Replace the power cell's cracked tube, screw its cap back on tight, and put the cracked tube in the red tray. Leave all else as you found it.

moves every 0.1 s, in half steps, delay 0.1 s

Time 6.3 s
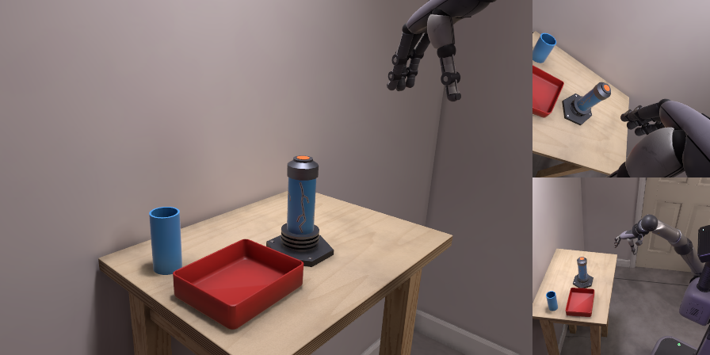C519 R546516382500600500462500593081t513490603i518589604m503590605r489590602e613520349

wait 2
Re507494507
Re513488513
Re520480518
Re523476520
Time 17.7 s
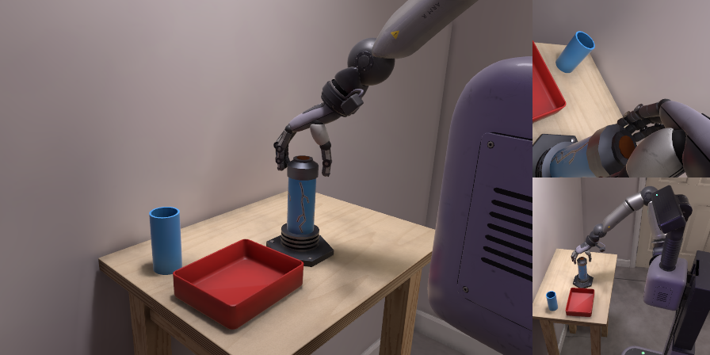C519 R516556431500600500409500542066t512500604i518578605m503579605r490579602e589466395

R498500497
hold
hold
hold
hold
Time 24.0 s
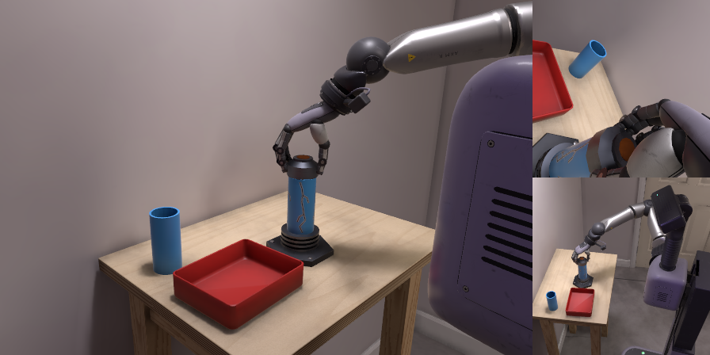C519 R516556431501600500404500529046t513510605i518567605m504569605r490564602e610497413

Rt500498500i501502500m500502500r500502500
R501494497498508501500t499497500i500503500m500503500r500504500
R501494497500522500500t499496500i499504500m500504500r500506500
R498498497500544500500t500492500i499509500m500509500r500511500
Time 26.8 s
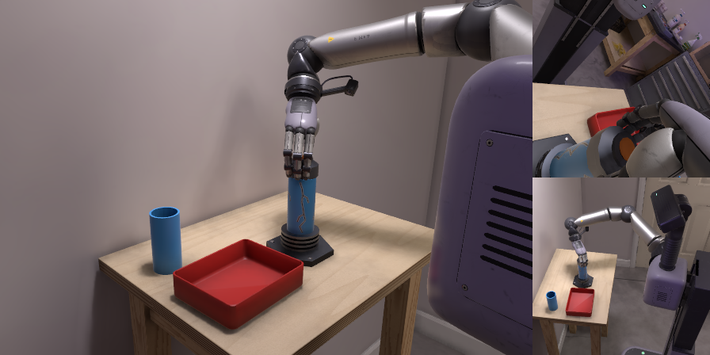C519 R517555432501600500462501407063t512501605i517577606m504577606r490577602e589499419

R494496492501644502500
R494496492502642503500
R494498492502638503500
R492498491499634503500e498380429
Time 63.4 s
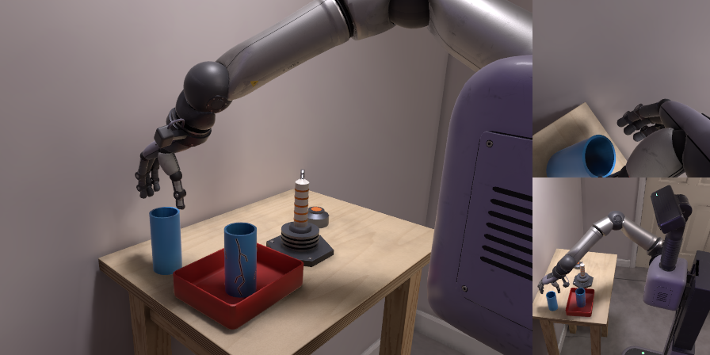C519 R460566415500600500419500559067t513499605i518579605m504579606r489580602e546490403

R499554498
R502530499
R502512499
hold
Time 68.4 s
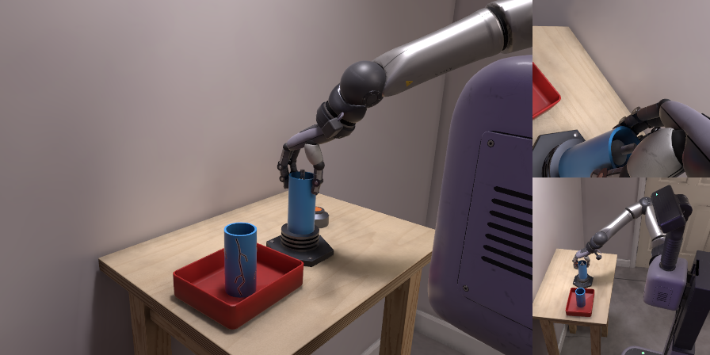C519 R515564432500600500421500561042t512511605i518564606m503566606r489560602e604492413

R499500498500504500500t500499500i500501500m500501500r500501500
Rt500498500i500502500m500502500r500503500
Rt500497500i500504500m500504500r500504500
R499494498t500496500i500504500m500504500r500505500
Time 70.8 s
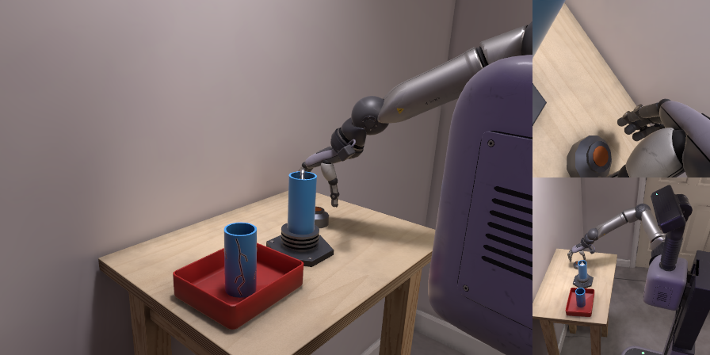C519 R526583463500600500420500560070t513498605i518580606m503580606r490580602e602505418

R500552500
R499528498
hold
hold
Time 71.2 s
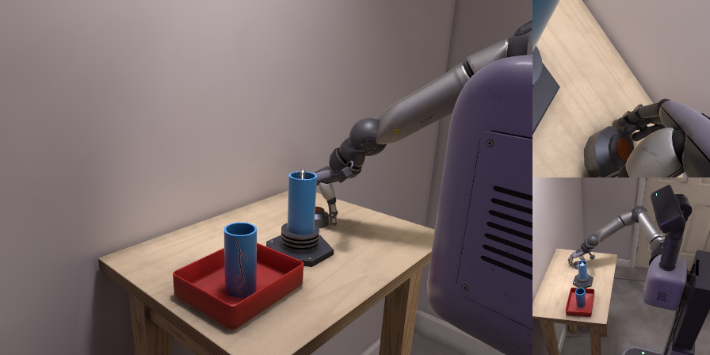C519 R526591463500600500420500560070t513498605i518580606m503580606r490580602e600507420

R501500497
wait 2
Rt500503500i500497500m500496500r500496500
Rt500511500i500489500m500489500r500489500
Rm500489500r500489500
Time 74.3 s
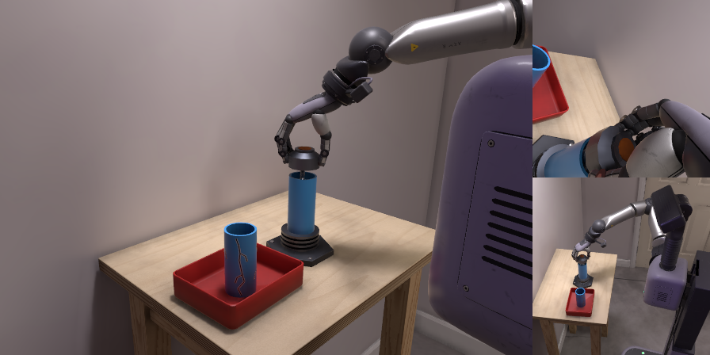C519 R516552432500600500404500529046t513509604i518567606m503568606r490564602e611494412

R496504498
R496506498
R498510497
R499510498
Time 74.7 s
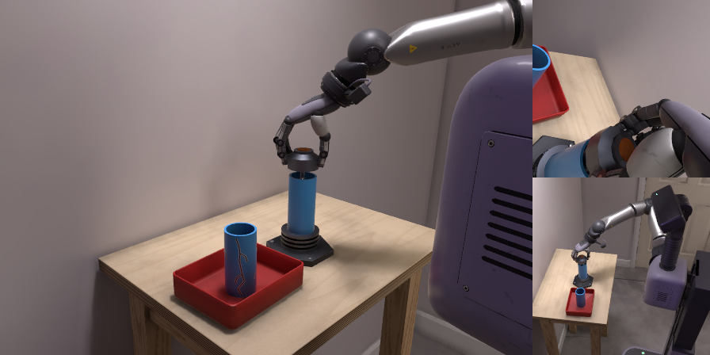C519 R516553432500600500404500529046t513509604i518567606m503568606r490564602e610494412

R499512498
hold
hold
hold
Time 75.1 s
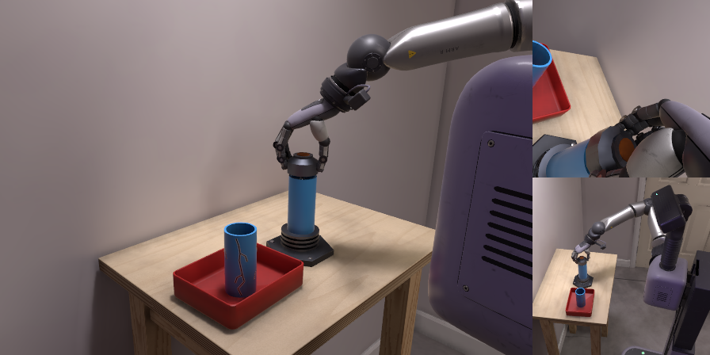C519 R516555432500600500404500529046t513509604i518567606m503568606r490564602e610495412

R501498497500518500500
R502496499499540498500
R500498500499570498500
R500498500499592498500e459450489
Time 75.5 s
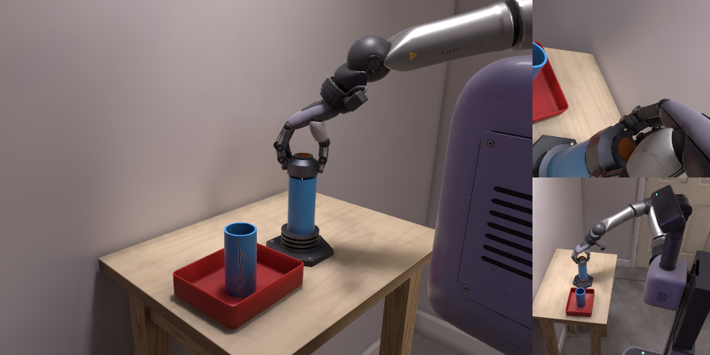C519 R516555432500600500409500542046t513509604i518567606m504569606r490564602e608491411

R500498500502616499500
R498498501502632499500
R499498503502640499500
R499498503502644499500
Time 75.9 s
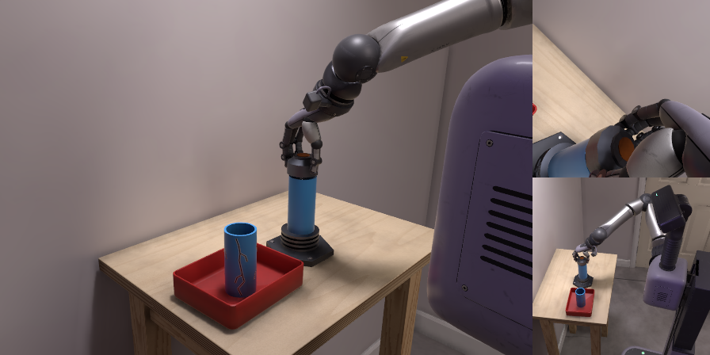C519 R515555432500600499456501590046t513509604i518568606m504569606r490564602e594481409

R501498502502644499500
R501498502502644499500
R503498501502644499500
R503498501502644499500
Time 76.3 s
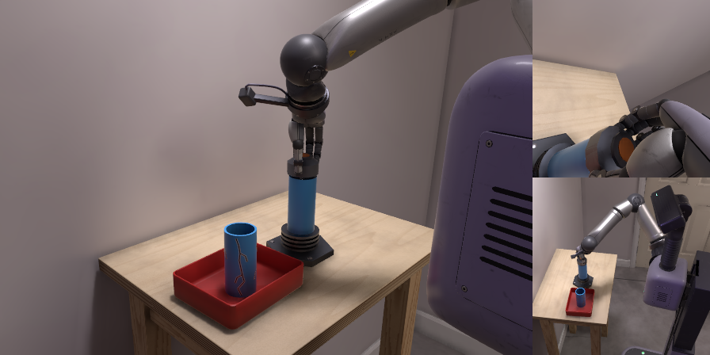C519 R515555433500600500540500592046t513509604i518567606m504568606r490563602e572478406

R503498501502644499500
R504498499500642500500
R504498499500642500500
R505498497500642500500t502518498m499492498
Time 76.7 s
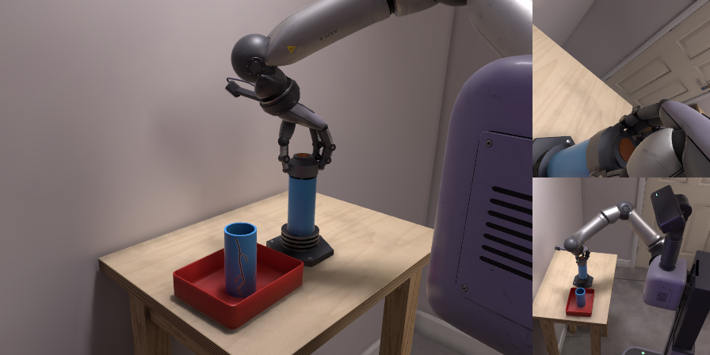C519 R516555434500600500596500528046t512509604i518567606m504568606r490563602e559484407

R505498497500642500500
R504498495500642500500
R502498496500642500500
R502498496500644500500e548526532
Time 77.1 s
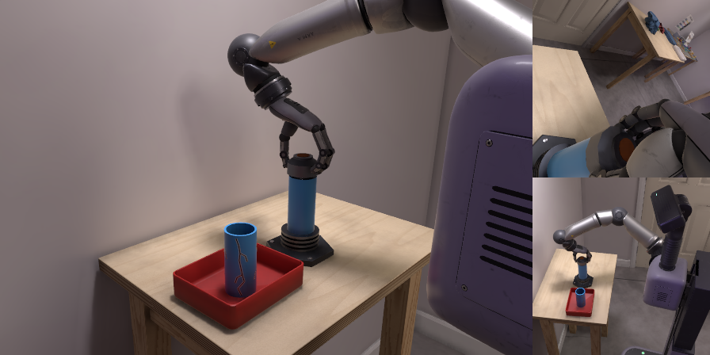C519 R517555433500600500584500446046t513509604i518567606m502568605r489563602e558491411

R501498494502644499500e583534545
R501498494502644499500e617546551
R501498494500644500500e637548545
R501496494500644500500e642534527
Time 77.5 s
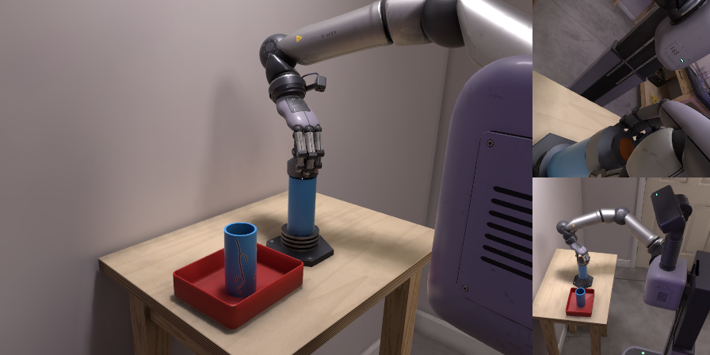C519 R517555432501600500514500401046t513509604i518567606m502568605r489563602e574498418

R499496496500644500500
R498496497501644502500
R498498497501644502500
R498498497501644502500
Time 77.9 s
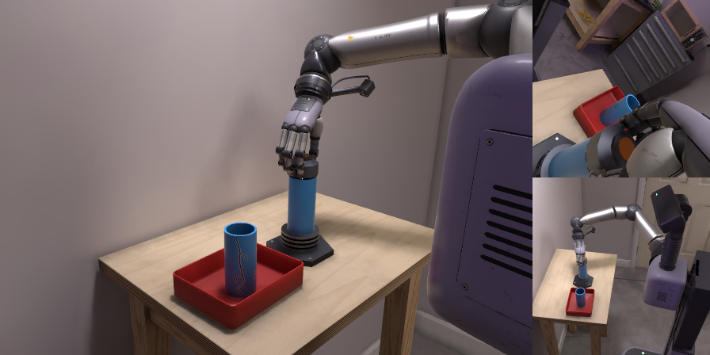C519 R517555432501600500434501425046t513510604i518568606m502569605r489564602e596498418

R498498497501624502500t500517498i499489499m501491499r501498500
R498496497502598503500e542446462
R498496497502560503500
hold
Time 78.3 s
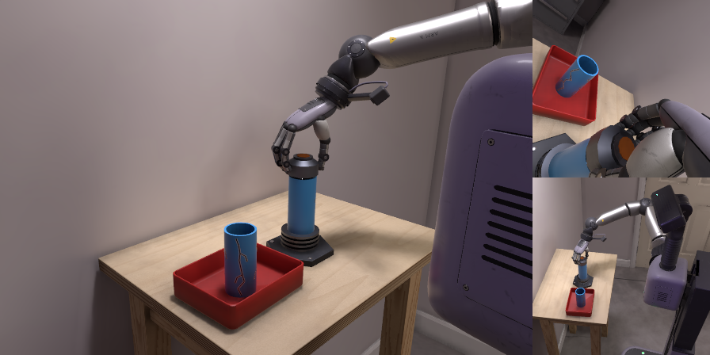C519 R516555432500600499401500486046t513510605i518568606m503569606r490564602e606490412

R501498497503510501500
hold
hold
hold
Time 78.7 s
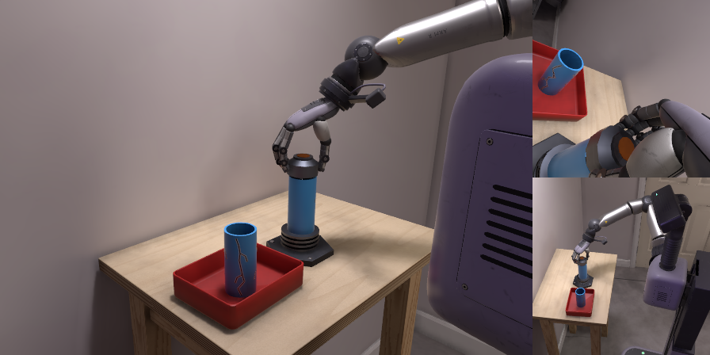C519 R516555432500600499400500495046t513510605i518568606m503569606r490564602e606489411

R502498499502496499500t499514498i499491498m500493498
R502498499502494499500t500506500i499496500m500497500r500499500
Rt500499500i500501500m500501500r500501500
R501498497503492501500t500498500i500502500m500502500r500502500
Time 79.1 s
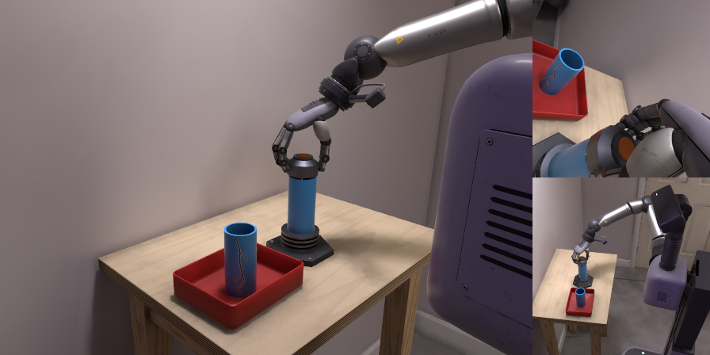C519 R516555432500600499400500494048t514509605i518569606m503570606r490564602e606489411

R501498497503478501500t500497500i500503500m500503500r500504500
R501498497503456501500t499496500i500503500m500504500r500504500
R502498499500426500500t499493500i500507500m500507500r500512500
R502498499500400500500t499495500i500505500m501505500r500510500
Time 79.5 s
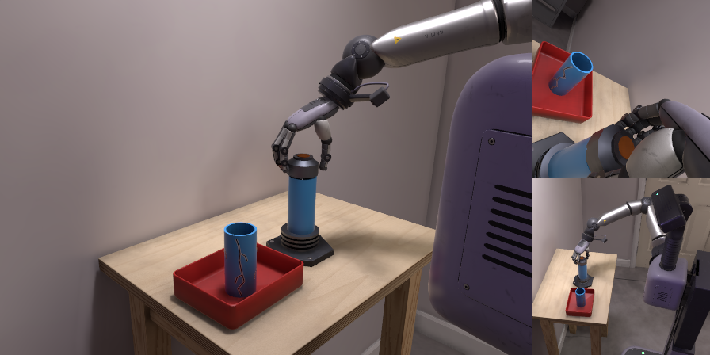C519 R517555432500600500404500472057t513505605i518574606m503575606r490570602e605494414

R502500499500378500500m501502500r500507500
R500500500500364500500
R500498500498358501500
R500498500498356501500
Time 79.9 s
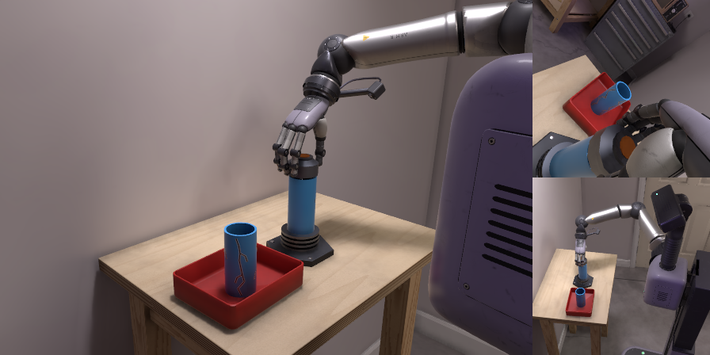C519 R517555432500600500451501413063t513502605i518577606m504577606r490577602e590499419

R500498500498356501500
R498500501500356500500
R498498501502356499500
R497498499502356499500
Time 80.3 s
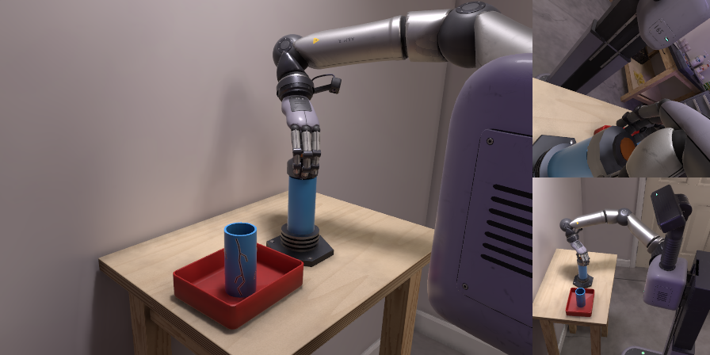C519 R517555433499600499534500406063t513502605i518577606m504577606r490577602e570502419

R497498499502358499500e429462466
R496498501503358501500e440430451
R496496501504356499500e458412444
R497494499503356501500e481418450
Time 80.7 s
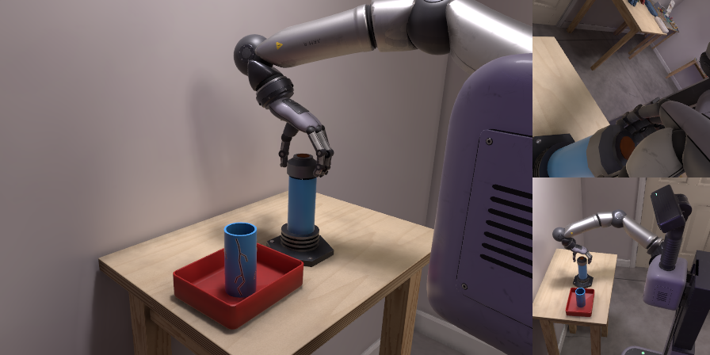C519 R516555433499600500593501464063t513502605i518577606m504577606r490577602e559493412

R499496498502356499500
R499496498502358499500
R498498497502358499500
R498498497500358500500
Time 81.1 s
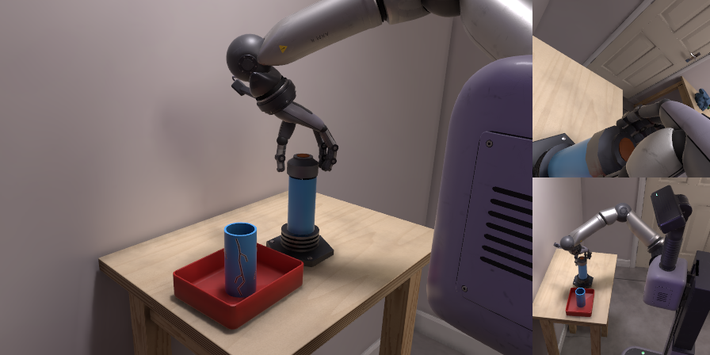C519 R516555434500600500588500548063t513502605i518577606m504577606r490577602e563483408

R497498495500356500500
R497498492500358500500
R497498492500358500500
R500498493500358500500
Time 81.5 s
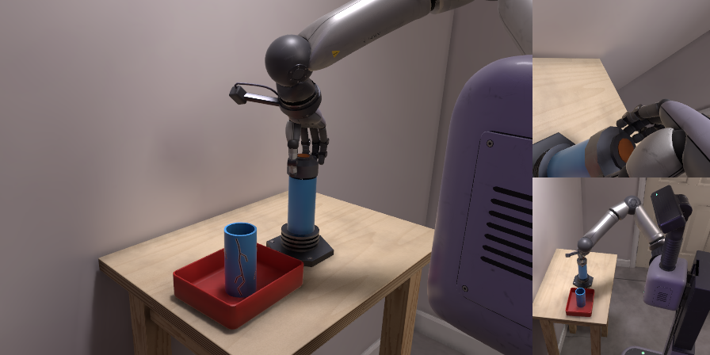C519 R516555433500600500521500598063t513502605i518577606m504577606r490577602e580479409

R500498493500358500500
R500498493500358500500
R501498494500366500500e615564514
R502498496501376502500
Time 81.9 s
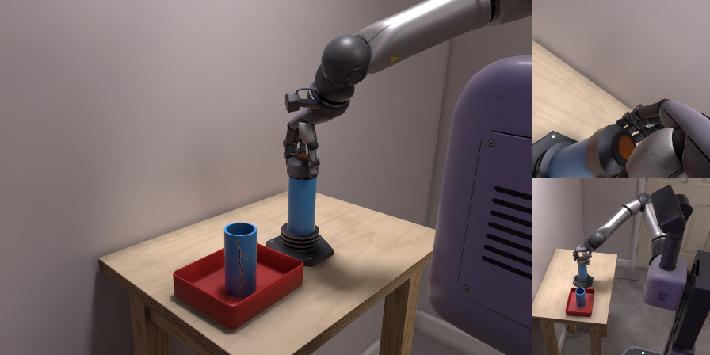C519 R516555432501600500440501580063t513502605i518577606m504577606r490577602e601486411

R502498499499392503500
R500498500499408503500
R500498500501434502500
R500498500501464502500
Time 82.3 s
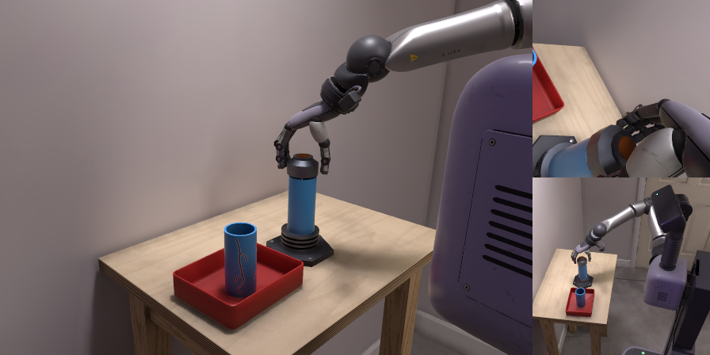C519 R516555432500600500406500535063t513502605i518577606m504577606r490577602e610495412

hold
R499498498500496500500
hold
hold
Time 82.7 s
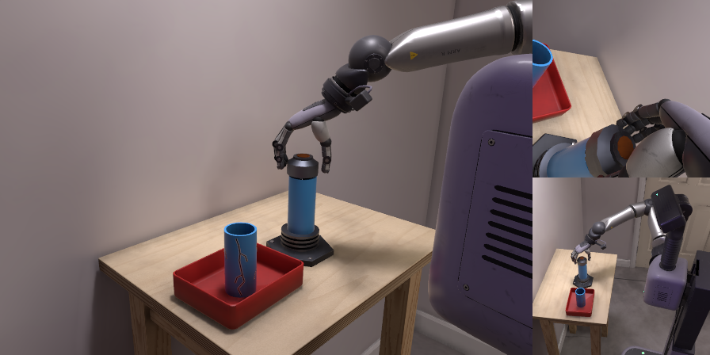C519 R516555432499600500404500529063t513502605i518577606m504577606r490577602e611496412

hold
Rt500507500i500493500m500492500r500492500
Rt500511500i500489500m500488500r500488500
Rt500511500m500488500r500488500
Rt500505500m500499499r500495500
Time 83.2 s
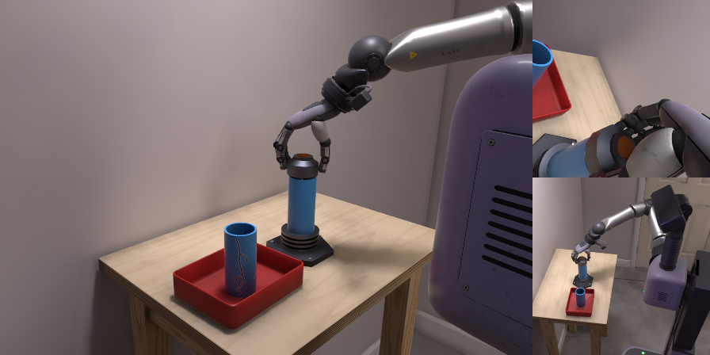C519 R516555432500600500404500529049t513508605i518570606m504570606r490567602e610496413

Ri499499500m500499499
Rt501511499i499496499m500497498
Rt501516498i499493499m500494499
Rt501515498
R499500498500510500500t501517498i500489499m500491499r500497500
R498500497500530500500m500490499
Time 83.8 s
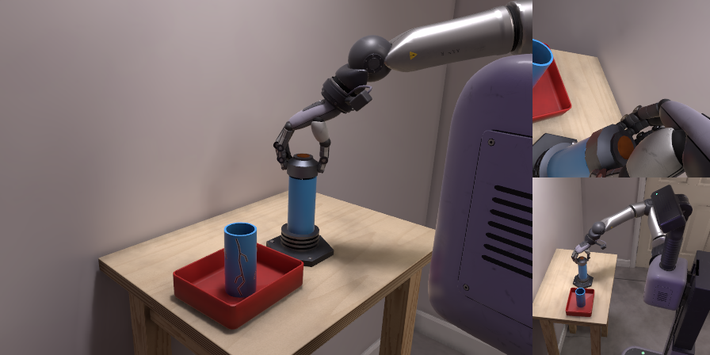C519 R516555432500600500405500530048t513510605i518570605m503570605r490565602e610496412

R498500497501556497500
R496500498501582497500r500497499e466456492
R497502499501604497500
R497500499500624500500
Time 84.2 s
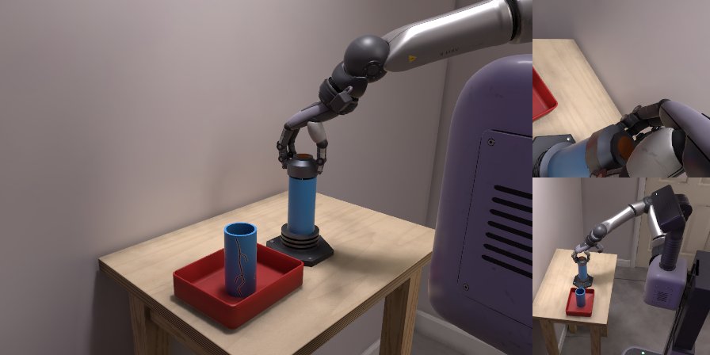C519 R516555432501600499425501566047t512510605i518569605m503570606r489563602e605489411

R498500501501636502500
R497500502503642501500
R498500501502644499500
R498500501502644499500
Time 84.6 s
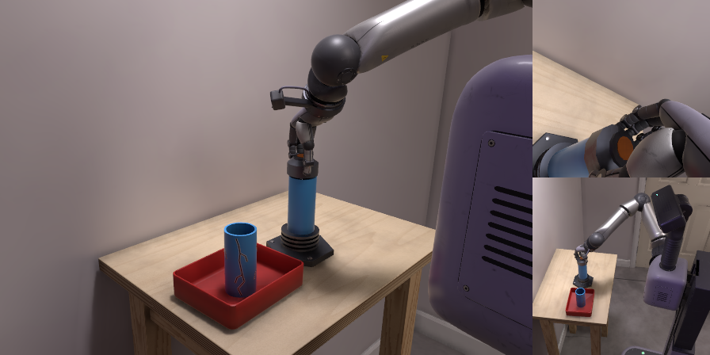C519 R516555433500600499498501600047t513509605i518568605m503569606r489563602e586480409

R499500503502644499500
R501500502501644497500
R501500502501644497500
R501502502499644498500t501518497m501493498r500500501
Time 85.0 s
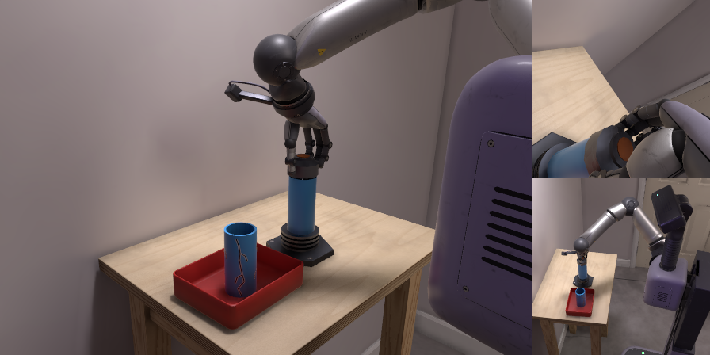C519 R516555433500600500575500567047t512509605i518568605m503568606r489563602e566481407

R503502501500644500500
R503500501500644500500
R504500499500644500500t502519497m500493499r500498500
R503500498500644500500
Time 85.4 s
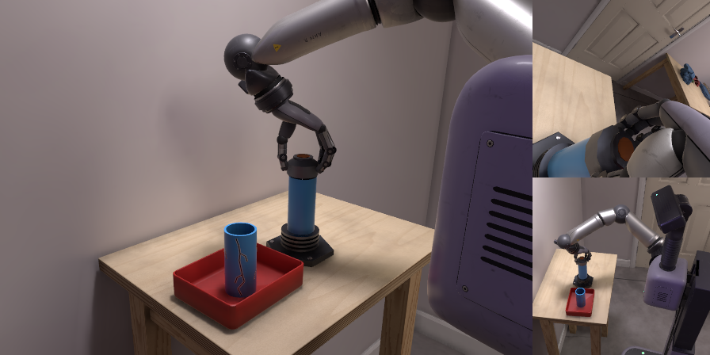C519 R516555433500600500599500487047t511509604i518568605m504569605r489563603e558488409

R503500498500646500500
R503500498500646500500
R503500498498644501500e561526536
R504502495498644501500t503518498r501499499e596536546
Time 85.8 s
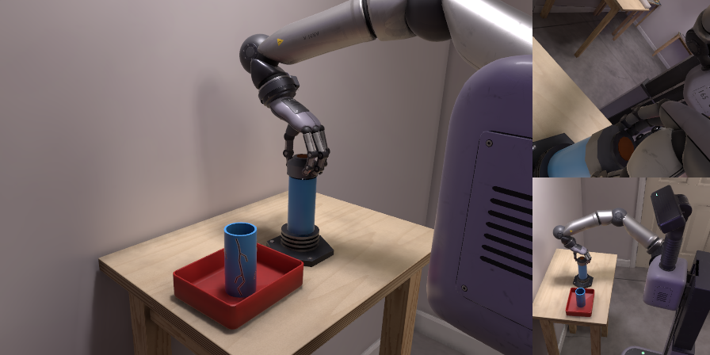C519 R517555433500600501554501416047t511509604i518568605m503569605r489563603e561493413

R502502496498646501500e627548549
R502500496500646500500e642550539
R502500496500646500500
R502500496501646502500
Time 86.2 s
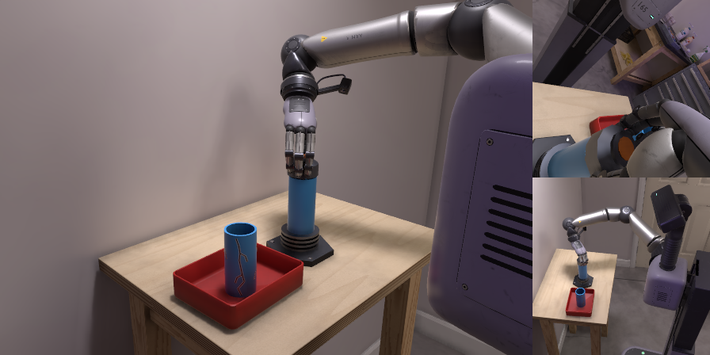C519 R517555432501600501472501404047t511509604i518568605m503569605r490563602e583500420

R499500496501646502500
R499500496499646503500e616484472
R499500496499636503500
R499500496501612504500
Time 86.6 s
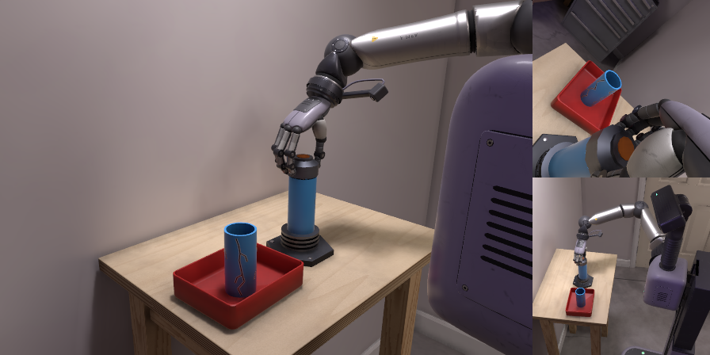C519 R517555432502600500409501459047t512510604i518569605m503570605r490563602e603497416

R499500496499580503500e535456469
R499500496499546503500
hold
Rt504517498i499490499
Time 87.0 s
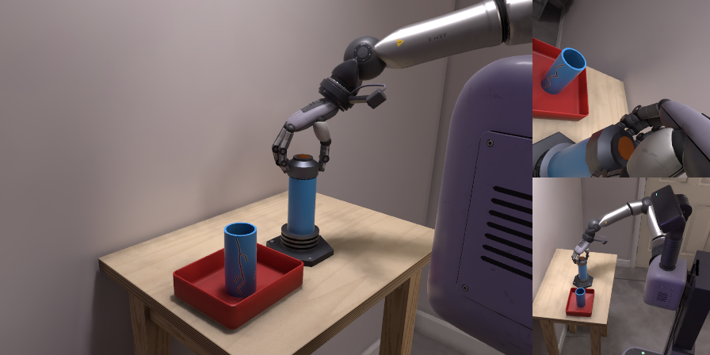C519 R516555432500600500400500494047t512510604i518569605m503570605r490564602e607491412

hold
hold
R501500497502496499500t502511499i499494499m500495499r500499500
R501500497502494499500t500502500i500499500m500499500r500499500
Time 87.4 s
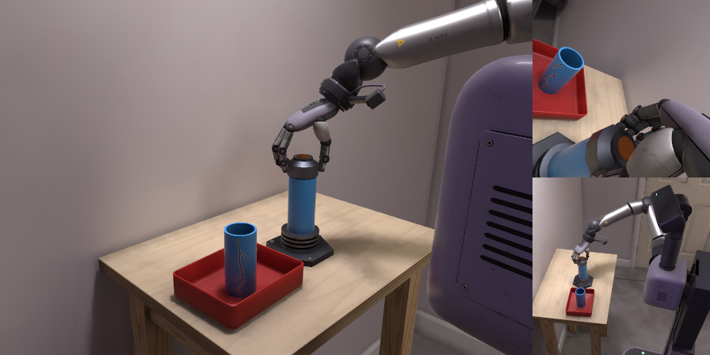C519 R516555432500600500400500494047t512510604i518569605m503570605r489564602e607491412

Rt499499500i500501500m500501500r500501500
R501500497500494500500t499497500i501502500m500503500r500503500
R502500496500480500500t499497500i500503500m500504500r500505500
R502500496500458500500t500493500i500506500m500506500r500509500
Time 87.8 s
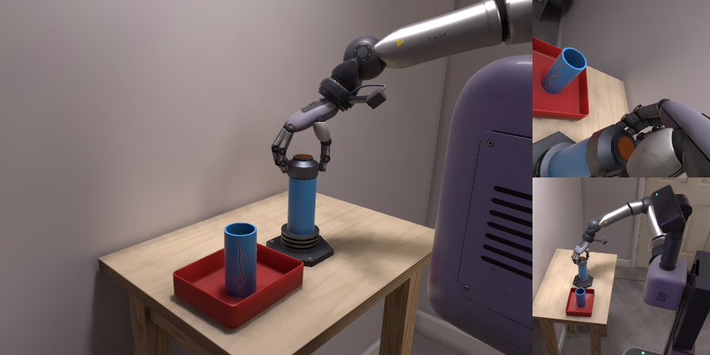C519 R516555432500600500401500489053t512507604i518572605m503573605r489566602e606492413

R502498499500428500500t500494500i500506500m501505500r500511500
R501498502500400500500t501496500i500504500m501503500
R501498502500378500500i500501500
R501498502498364501500
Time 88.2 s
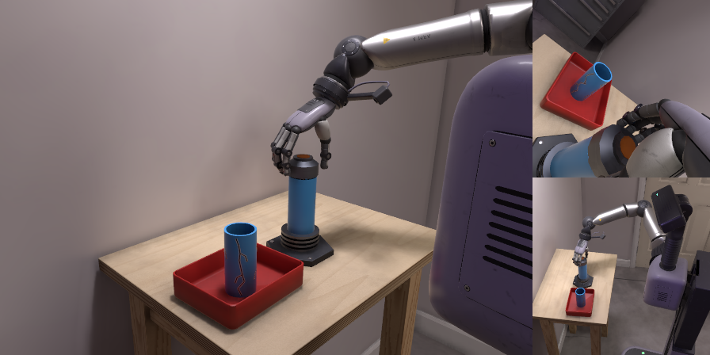C519 R517555432501600500420501441063t512502605i518577605m504577605r489577602e599498417

R500498500498358501500
R500498500498356501500
R498500501498358501500
R498500501500358500500
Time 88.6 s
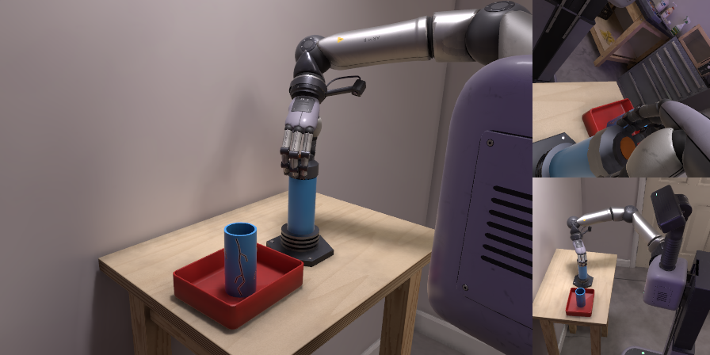C519 R517555433500600500492500400063t513501605i518577605m504577605r489577602e579502420

R498498501500358500500
R497498499502356499500
R496496501502356499500e430464468
R496498501502356499500e440432454
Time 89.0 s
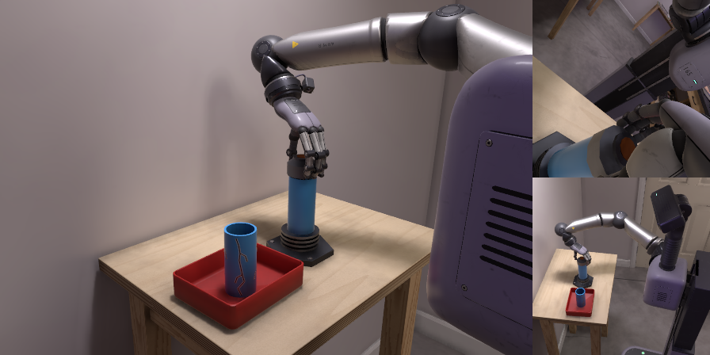C519 R517556433499600499570500429063t513501605i518577605m504577606r489577602e564502417

R497496499503356501500e455408444
R499496498502356499500
R499496498502358499500e511432466
R499498498502358499500
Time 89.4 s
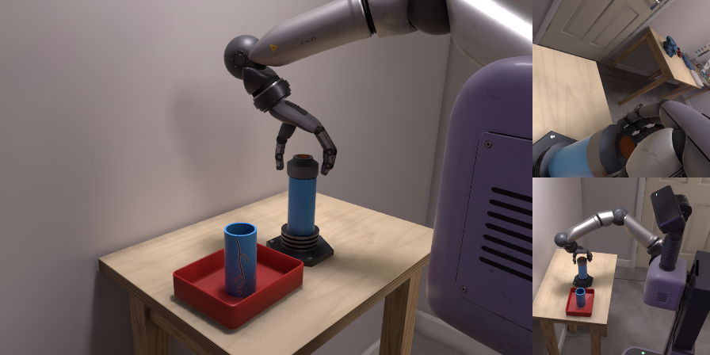C519 R516555433500600500600500507063t513501605i518577605m504577605r489577602e559488409

R497498499500358500500
R498498497500356500500
R497496495500356500500
R497498492500358500500
